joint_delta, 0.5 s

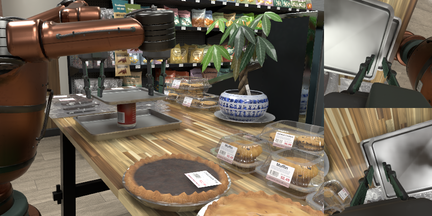R joints 98 46 -64 101 97 -98 -13, 635 -60 142, 0 0 -100, -100 0 0, 34. L joints 118 48 -77 136 110 -78 21, 406 -1 141, 1 0 -100, -100 0 -1, 33. Torso joints 234. Camera 79 -1080 319, 48 85 -21, 87 -49 1

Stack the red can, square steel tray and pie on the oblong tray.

R498579540551544479481511 L527485540462540502502505
